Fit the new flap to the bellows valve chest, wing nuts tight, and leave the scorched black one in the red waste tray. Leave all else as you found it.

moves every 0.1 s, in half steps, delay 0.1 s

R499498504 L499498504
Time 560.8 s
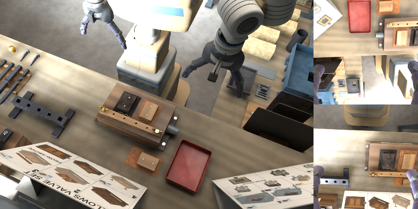C561 R458666401500600500592500460126t500426646i500574647e429594450 L537646346500600500408500540126t500575646i500426647e547588401

B501504498
B505514494
B510527488
B514539482
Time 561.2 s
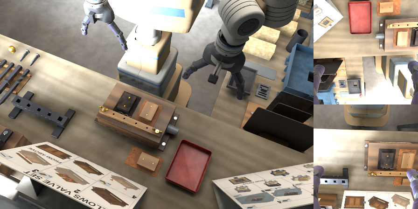C561 R460666399500600500591500459126t500426646i500574647e431594449 L537646343500600500409500541126t500575646i500426647e548588399

B517548478
B520555475
L503498505 B521557475
B520554477
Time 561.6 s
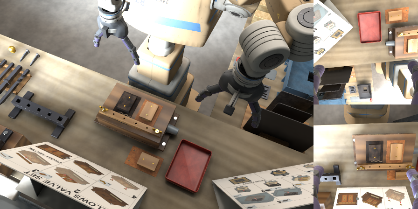C561 R472666385500600500588500453126t500426646i500574647e445594438 L545646324500600500412500547126t500575646i500426647e558588381

B517546480
B513537483
B508524489
hold
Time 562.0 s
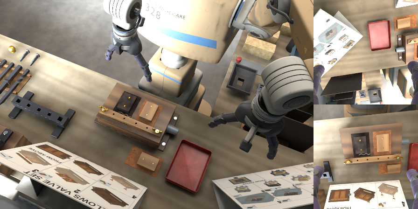C561 R480666372500600500585501448126t500426646i500574647e456593427 L551647307500600501415500552126t500575646i500426647e567587363

hold
hold
hold
hold
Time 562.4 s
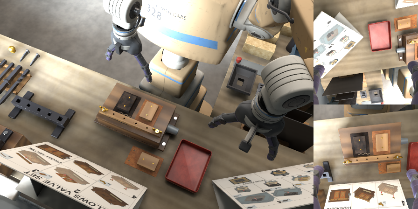C561 R480666372500600500585500448126t500426646i500574647e458593425 L550646307500600500415500552126t500575646i500426647e568587360

hold
hold
hold
hold
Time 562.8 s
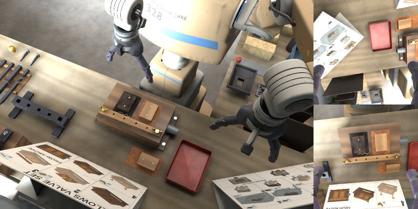C561 R481666372500600500585500448126t500426646i500574647e459594425 L551646306500600500415500552126t500575646i500426647e568588360

hold
R497504503500492500500t500505500i500494500 L530496478490480483500t500495500i500506500e481502504
R493508504500484500500t500512500i500488500 L561492451478458464500t500488500i500512500e459504507
R488510507500480500500 L579480443470446452500t500488500i500512500e446516502
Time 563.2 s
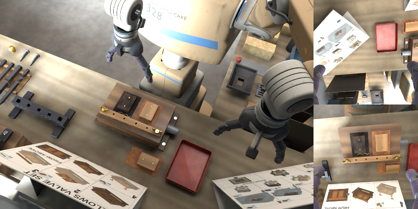C561 R480667372500600500587500451125t500428646i500570647e458594425 L555646303508600496410509543126t500572646i500429647e567588361

R488510507500480500500t500510499i500490499 L590472441466440443500t500490500i500511500e443530490
R490510506500480500500t500507500i500489500 L590466449465440438500t500493500i500511500
R492510506498480500500t500506500i500489500 L587462463463440438500t500495500i500511500
R490512506498478500500t500505500i500488500 L580458476462442435500t500495500i500511500
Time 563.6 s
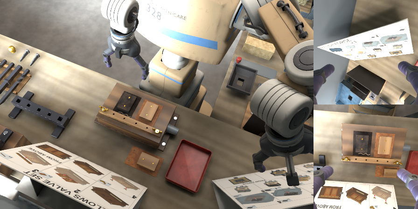C561 R478670372500600500594501465098t500441646i500556647e456594425 L575640290551585488414551496098t500558646i500444647e556593359

R488514507500474500500t500506500i500496500 L571456488461446431500t500494500i500504500
R486514507500472500500t500507500i500495500e493498503 L556456497462450427500t500493500i500504500
R486514507500472500500t500508500 L544456504462454425500t500492500i500503500
R488514507500472500500t500506501i500483499 L530458511461460423500i500516499
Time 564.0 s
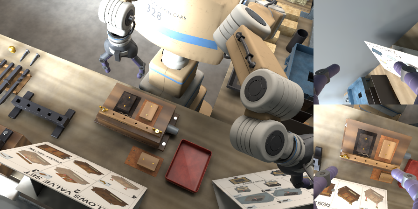C561 R476673373500600500599500484082t500449646i500548647e453594426 L591631287588548497457576451083t500551646i500451647e545606354

R488516507500472500500t500500499i500499500 L517460516459466422500t500500499i500502500
R488516507500472500500t500501500 L500458518458472418500t500499500
R486514507500472500500i500507500 L489460522458478416500t500499500
R486516507500472500500 L477462525459484414500
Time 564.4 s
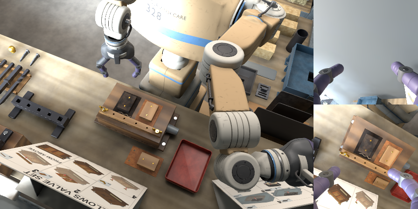C561 R473677374500600500600500505075t500452646i500544647e450594426 L594621290599495514513565425076t500548646i500456647e538627348

R486516507498472500500 L467462527461490413500e518602476
R488514505500472500500 L454462528463496415500e531594483
R488514507500474500500 L447462531465500414500e537592484
R488516507500472500500 L436462534466504410500
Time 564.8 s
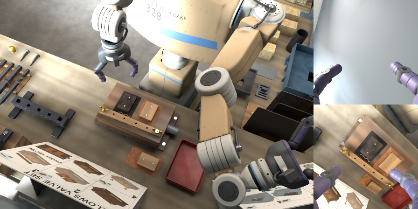C561 R470681374500600500596500526076t500453646i500546647e448594426 L585612295579446529545520413076t500547646i500454647e540648344

R486514507500472500500 L425460538468508408500
R486514507500472500500 L416460542472510411500
R488516507498472500500 L408460548472510411500
R488516505498472500500 L398464556470510409500
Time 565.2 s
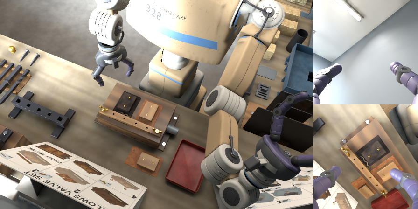C561 R468685375500600500588500547076t500453646i500546647e446595426 L568603303535416542536471411076t500547646i500454647e550666342

R486514505500474500500 L395470561472510411500
R488514505500472500500 L388478572470508409500
R488516505500472500500 L389490576470508409500e603478471
R490516506500474500500 L396508576474504410500e611454473
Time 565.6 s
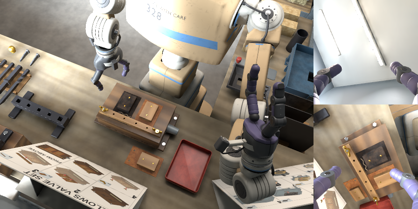C561 R465688376500600500577500564076t500453646i500546647e444596426 L544597317485421560499439420076t500547646i500454647e568672338

R488516507500472500500 L400522573477500406500
R490514506500474500500 L423542558482492409500
R490514506500474500500 L438560543488486411500
R492516506498476500500 L455582526497478411500
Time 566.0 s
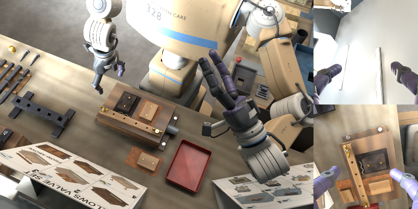C561 R463692376500600500562500578076t500453646i500546647e443597426 L523605331443456570458443430076t500547646i500454647e593658333

R493516504498480500500 L468600515501472410500e614394541
R491516504500482500500 L475618517503474410500
R493516504500482500500 L477628525504480415500
R491516504500482500500 L477628536501484418500
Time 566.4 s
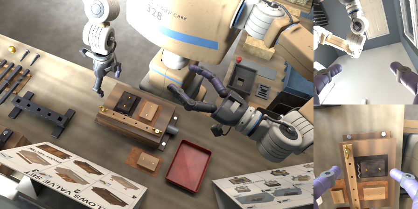C561 R461696377500600500549500587076t500453646i500546647e442598425 L515629335419500558443477421076t500547646i500454647e616637340

R491516504500484500500 L477624544497490419500
R495518505498490500500e486518489 L480620549491494416500
R495520505498496500500e482522488 L484618550485496414500
R493520504e491520487 L487614546478496412500
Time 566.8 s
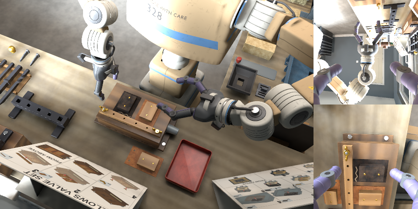C561 R460701377500600500540500592076t500453646i500546647e441600423 L511658344430548553445509417076t500547646i500454647e614623342

R495520505e496518489 L488610540467494412500e370418500
R497520505e495520488 L489602537458494418500e349426511
R497522505e491522487 L490600535446496423500e326432531
R497518503e490522489 L491588531443498439500e329450546
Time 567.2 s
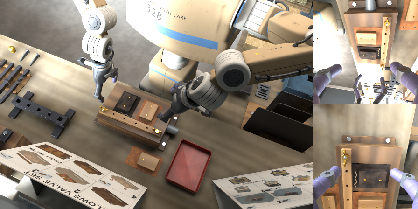C561 R459706377500600500540500592076t500453646i500546647e438604421 L510683351472591532458518411076t500547646i500454647e589606342

R499514504e492520490 L491584529443502454500e339476554
R499512504 L493580523463502475500e383510532
R501510502 L494576517
R502512499 L498568510498500500500
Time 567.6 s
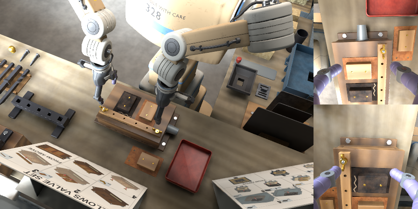C561 R458710378500600500540500592076t500453646i500546647e437608420 L508702355500600500460500408076t500547646i500454647e558600351

R502512500 L501552504
L501528504
hold
hold
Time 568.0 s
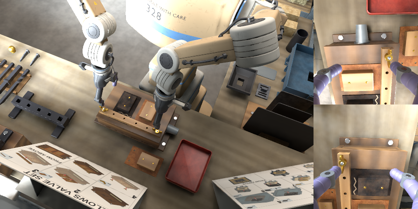C561 R459712377500600500540500592076t500453646i500546647e436609419 L508712356500600500460500408076t500547646i500454647e552607349

R501498502 L500496502
hold
hold
hold
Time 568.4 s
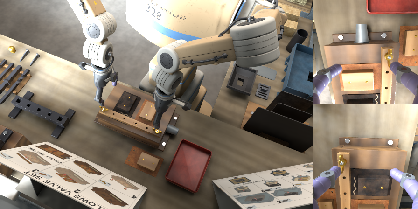C561 R459712377500600500540500592076t500453646i500546647e436609419 L508712356500600500460500408076t500547646i500454647e552607349

R501496504 L501496504
hold
L501496502
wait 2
R495518485 L495518486
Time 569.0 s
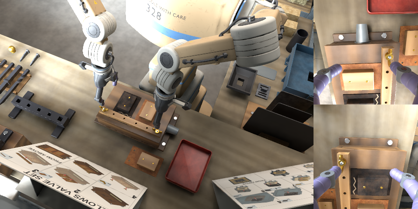C561 R459712378500600500540500592076t500453646i500546647e436609419 L508712356500600500460500408076t500547646i500454647e552607349

R490536471e500550473 L490538473e486544480
R493540478e497550477 L493540478e489548479
R501530494e499532485 L502530492
R519514505 L522514503
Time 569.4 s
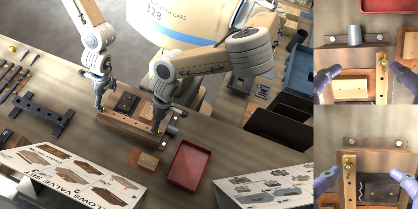C561 R457718373500600500540500592076t500453646i500546647e436616415 L507718352500600501460501408076t500547646i500454647e550614346

R535502508 L537502509e524506485
R534496520 L535496519e525512483
R521496532 L521496532e508512492
R499498539 L499498541500500498500
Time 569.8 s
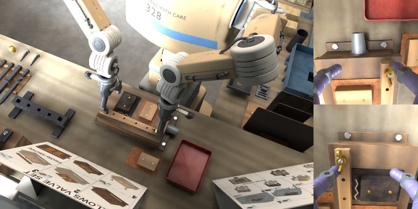C561 R463720375500600500540500591079t500451646i500546647e438618414 L512720353499600500460500408078t500549646i500454647e554616343

R478496540t500504500 L476496540t500496500
R462496528 L461496528
R453498509502500500500t500504500 L450496511t500496500
R456500487 L458498488
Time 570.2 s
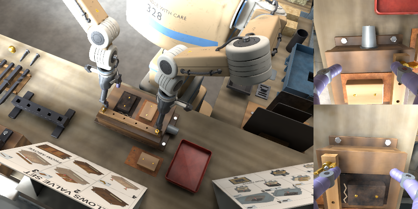C561 R461720381500600499539501592077t500453646i500546647e433616417 L510720359501600500461500408076t500547646i500454647e550617345

R473498467 L477498468
R501498461 L503498462t500503500
R525498465t500496499 L525498465t500505500
R542496479t500495499 L540496479t500506500
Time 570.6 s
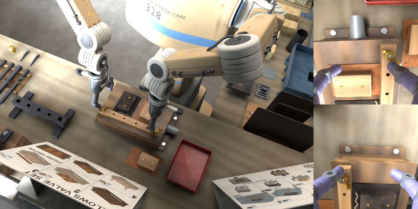C561 R455720376500600501540499592072t500458646i500546647e433618416 L504720355501600500460501408071t500542646i500454647e548618345

R550496497t500495500 L550496496t500505500
R543496518t500497500 L543498518t500502500
R527496535 L527498535
R500498543t500502500 L500496541t500497500e484498508
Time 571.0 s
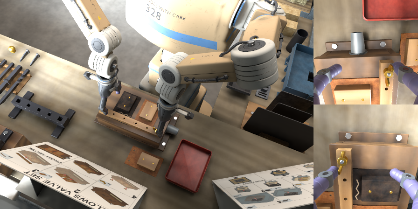C561 R463720374500600500540500592080t500450646i500546647e438618414 L512720353500600500460500408080t500550646i500454647e555617342

R478498542t500505500 L476496540t500496500e467498517
R461498526t500506501e474490516 L461496526t500495500
R449498508t500507501 L448496512t500494500
R455498489 L455498489
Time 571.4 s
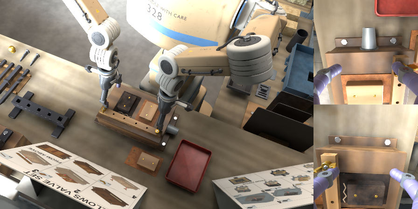C561 R461720381500600500539500592078t500451646i500546647e433616417 L510720359501600500461500408077t500548646i500454647e550616345

R472498471 L474498469t500501500
R499498461t500497500 L503498460t500503500
R523498462t500495500 L525498463t500505500
R540496479t500494500 L540498479t500506500
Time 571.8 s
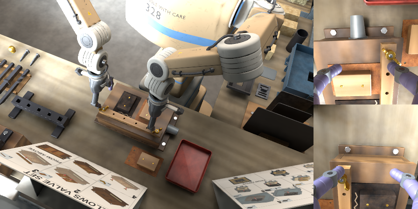C561 R454720376500600501540499592071t500458646i500546647e433617416 L504720355501600500460501408071t500542646i500454647e548618345

R550496497 L548498497t500505500
R543496518t500498499 L543496518t500502500
R527496535 L525496535
R500496543 L500496543
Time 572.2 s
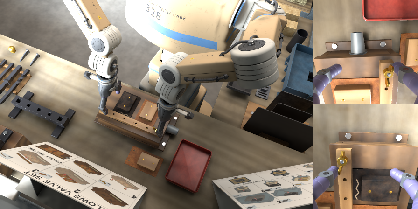C561 R462720374500600500540500592080t500450646i500546647e438618414 L512720353500600500460500408080t500551646i500454647e555617342

R478498540t500505500 L478496540t500496501
R461498526t500506500 L461496528t500494501
R448498510t500506501 L448498512e463504518
R455498489t500504501 L455498489t500497500
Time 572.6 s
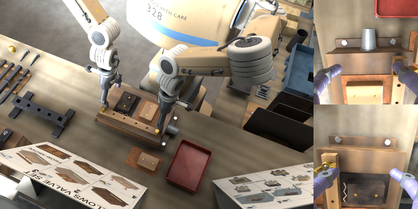C561 R461719381500600500539500592078t500452645i500546647e433616417 L510719359501600500461500408077t500548646i500454647e550617344

R472498469 L474498469
R501498461t500498500 L503498462
R525498463t500496500 L525498463t500504500
R542498477t500494500 L540498477t500505500
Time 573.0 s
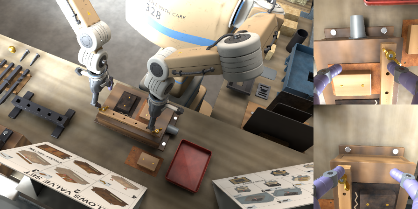C561 R454719376500600501540499592071t500459646i500546647e433618416 L504719355501600500460500408071t500542646i500454647e548617345

R550496497t500494500 L548498495t500505500
R543496518 L543496518t500503500
R527496535e501490504 L529496536
R502496544 L502496542t500498500
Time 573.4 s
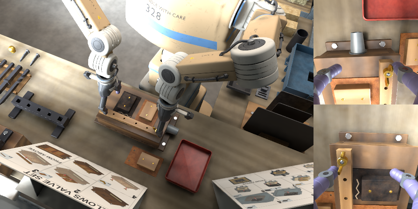C561 R462719374500600500540500592080t500450646i500546647e438618414 L512719353500600500460500408079t500550646i500454647e555616342

R478498540t500504500 L478496540t500496500
R461498526t500505500 L461498528t500495500
R448498510t500506500 L448498510t500494500
R453498489t500504500 L455498489e474504512
